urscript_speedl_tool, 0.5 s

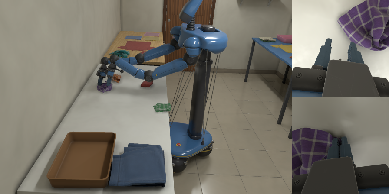R -415 934 2087, -27 95 -16, -49 0 87, 7. L -304 859 1936, -24 97 1, 4 0 100, 38. Base. Camera 950, 1 45 89, 100 -2 0

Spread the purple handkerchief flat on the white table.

speedl(in_tool([-0.001, 0.005, -0.019, 0.00, 0.00, 0.00]), a=5) # right
rq_move(241) # right
speedl(in_tool([0.000, 0.000, 0.000, 0.00, 0.00, 0.00]), a=5) # left
rq_move(153) # left
set_base([0.000, 0.000, 0.000])
